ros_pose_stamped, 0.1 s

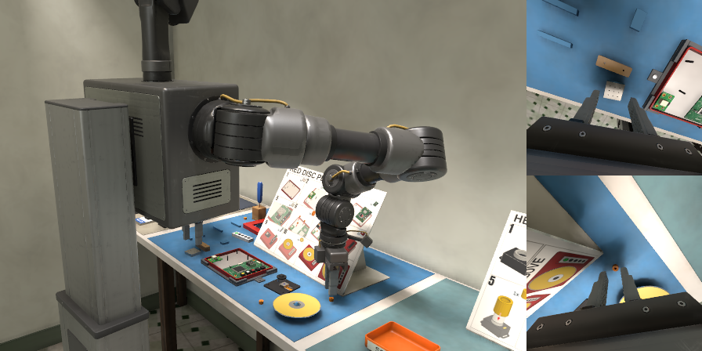R 401 -218 37, 0 0 -100, -57 -82 0, 24. L 305 269 53, 0 0 -100, 6 -100 0, 52. Base. Camera -483 -906 622, 66 71 -25, 73 -68 1
right_pose: {position: {x: 0.4013, y: -0.2182, z: 0.0374}, orientation: {x: -0.955, y: 0.297, z: 0.001, w: 0.001}}
right_gripper: {position: 0.0237}
left_pose: {position: {x: 0.3050, y: 0.2688, z: 0.0530}, orientation: {x: -1.000, y: -0.028, z: -0.001, w: 0.001}}
left_gripper: {position: 0.0518}
base: {forward: 0.0000, left: 0.0000, turn_left: 0.000}

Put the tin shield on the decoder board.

right_pose: {position: {x: 0.4015, y: -0.2188, z: 0.0370}, orientation: {x: -0.955, y: 0.297, z: 0.002, w: 0.001}}
left_pose: {position: {x: 0.3051, y: 0.2688, z: 0.0389}, orientation: {x: -1.000, y: -0.029, z: -0.001, w: 0.002}}
